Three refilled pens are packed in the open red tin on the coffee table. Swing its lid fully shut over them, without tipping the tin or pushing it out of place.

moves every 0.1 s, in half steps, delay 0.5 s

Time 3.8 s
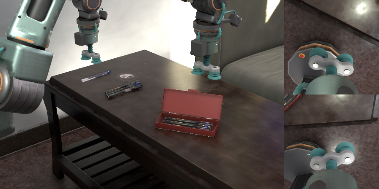C526 R535619516499600500575501434040e464532510 L457637595500600500575500434040e390548599

hold
R499508516500498500500 L508506494500502496500
R498520543500494500500 L523516483500506487500
R497532572500490500500 L539530474502510479500
R497540589500488500500 L549538467501512473500
R496544598500488500500 L555540462502514471500
R495546601502488499500 L556540459501514469500
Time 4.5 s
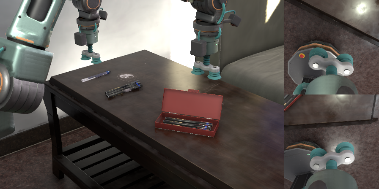C526 R535619517499600500575501434040e464532511 L458638595501600500575499434040e390548599

R495546601502486499500 L556542459501514469500
R495546601502486499500 L554542460501514469500
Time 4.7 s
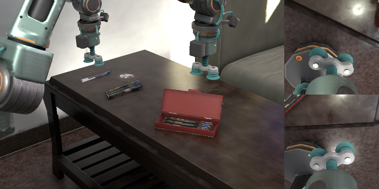C526 R534623524499600500578501437040e465534514 L461640592508600500572494431040e391549600

R494546604502486499500 L555542462503516468500
R495546601502488499500 L557540461503516468500
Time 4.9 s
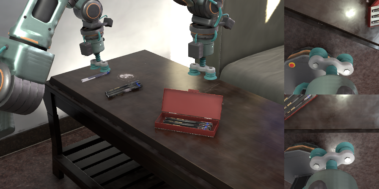C526 R534627535499600499580500441040e467537519 L467645588518598501568488428040e394552600

R495546601502488499500 L556540459501514469500
R495546601500486500500 L554542460501514469500
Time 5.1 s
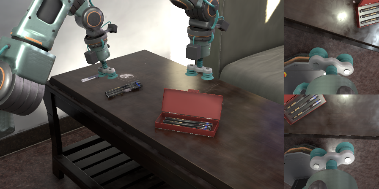C526 R534632545499600500583501444040e469541523 L473649584529596500563481425040e397555601

R495546601500486500500 L555542462501514469500
R495546601502486499500 L557542461502514471500e535564500
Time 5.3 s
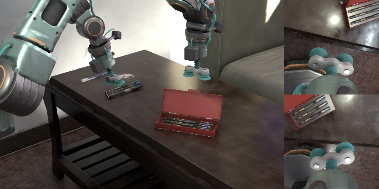C526 R533637556499600500586500449040e470545528 L479654580539592499556475421040e400559600

R495546601502488499500 L557542461501510478500e533576505
R495546601501490497500 L557542461e534586502
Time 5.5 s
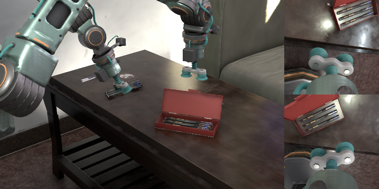C526 R532642567499600500588500452040e473551533 L485658576549587498549470418040e403563600

R498540587501492497500 L549536467e531578495
R497530565502496499500 L537526475e522564495
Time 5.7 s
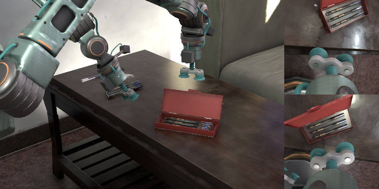C526 R532647577499600499590500457040e475557537 L491662572558581495541466416040e407569599

R498518538 L521516484e514542496
Le505516498
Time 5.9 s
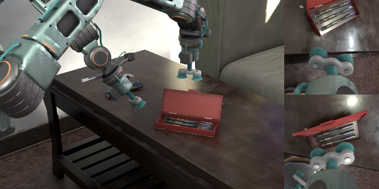C526 R531652588499600500592501461040e477565541 L497667568564576493535463414040e410576599

R502500504
hold
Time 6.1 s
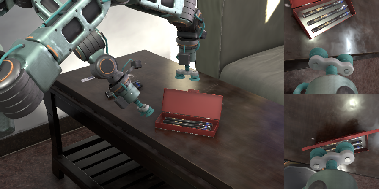C526 R531656598500600499593500464040e479573545 L502671564565576493534462414040e414585599

L500500500
hold
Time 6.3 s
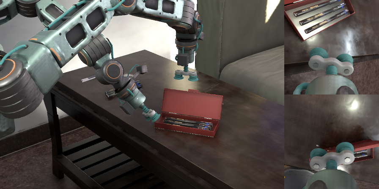C526 R531659602500600500593500464040e480578546 L505673562565576493534463414040e415590598

R499512498 L508510499e504520500
R501534497 L517528499e509544500
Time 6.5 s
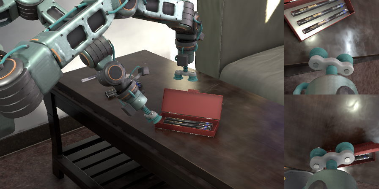C526 R531659603500600500593500464040e481579546 L505673562565576493534463414040e415590598

R503548497 L522540501e511560500
R499544494 L524540504e510560498
R495530489 L523530507e507550497
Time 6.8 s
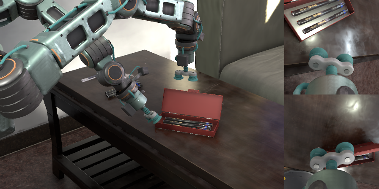C526 R531659603500600500593500464040e481579546 L505673562565576493534463414040e415590598

R493516484 L518520511
R494508481 L512512512502500499500
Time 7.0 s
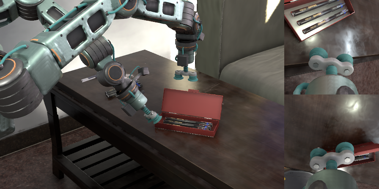C526 R531660603500600500593500464040e481580547 L506674562565575493534463414040e416594598

R494502481 L507506510
R493500484 L503502507
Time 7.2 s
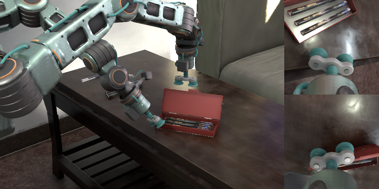C526 R531666602500600500593500464040e481583547 L509679562565576493534463414040e417600598

R494496487
R494494487
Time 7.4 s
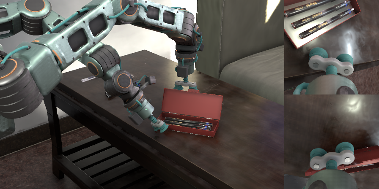C526 R531669601500600500593500464040e481582548 L511682563565576493534463414040e418604597

R494492483
R493492479
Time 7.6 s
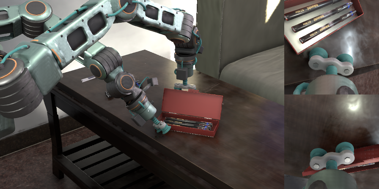C526 R530669599500600500593500464040e480580548 L512683564565576493534463413040e418605597

R491494476
R490496474
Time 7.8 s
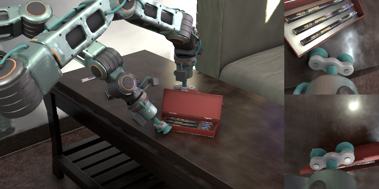C526 R529669597500600500593500464040e479579548 L512683565565576493534463413040e418605597

R490498474
R489500476
